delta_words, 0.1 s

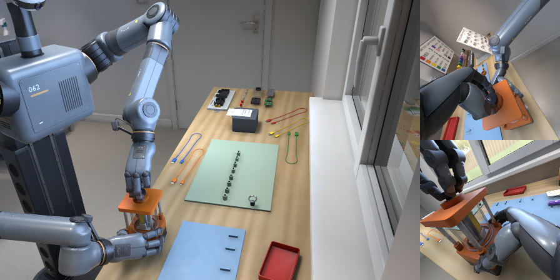R -220 738 761, 10 50 86, 99 0 -12, 93, tips 17 -9 122, 28 100 125, 6 100 125, -17 99 122. L -217 604 789, 0 100 1, 6 -1 100, 23, tips 15 -26 124, 25 -65 125, 6 -66 125, -14 -43 56. Base. Camera 797, -2 49 87, 100 3 0

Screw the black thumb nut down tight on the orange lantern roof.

R left 1 down 3 near 1 tipaway 0 close 15t499525503i503482502m499491500r495496501 L right 2 down 2 cw 10 close 15t503478494i499514496m500511496r500500500 B500500500
